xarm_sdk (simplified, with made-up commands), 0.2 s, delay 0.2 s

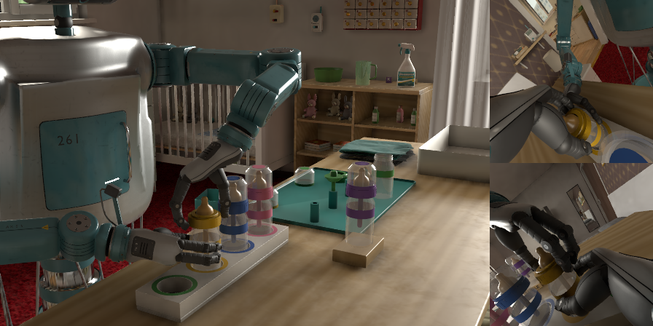R 478 43 875, 6 96 -26, 100 -6 0, 48, tips 15 14 124, 21 77 125, 4 77 125. L 474 44 930, 0 1 -100, 20 98 1, 69, tips 15 -4 124, 21 -88 125, 4 -88 125. Base. Camera 1260 -578 1291, -71 66 -25, 68 73 -1
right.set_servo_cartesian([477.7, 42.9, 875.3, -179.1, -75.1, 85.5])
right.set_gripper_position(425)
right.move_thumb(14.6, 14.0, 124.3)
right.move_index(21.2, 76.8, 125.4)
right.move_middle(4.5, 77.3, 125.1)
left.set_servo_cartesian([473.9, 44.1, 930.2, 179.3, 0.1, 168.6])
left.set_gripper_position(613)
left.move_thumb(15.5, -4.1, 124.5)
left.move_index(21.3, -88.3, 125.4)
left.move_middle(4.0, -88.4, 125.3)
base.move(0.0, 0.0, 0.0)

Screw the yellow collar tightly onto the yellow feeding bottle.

right.set_servo_cartesian([477.9, 42.8, 875.1, -179.3, -75.1, 85.7])
right.set_gripper_position(293)
right.move_thumb(17.4, 55.1, 111.3)
right.move_index(20.2, 49.1, 117.5)
right.move_middle(4.3, 61.5, 120.5)
left.set_servo_cartesian([475.0, 42.1, 930.4, 179.7, 0.0, 206.0])
left.set_gripper_position(607)
left.move_thumb(15.5, -5.0, 124.5)
left.move_index(21.3, -89.0, 125.3)
left.move_middle(4.0, -88.7, 125.4)
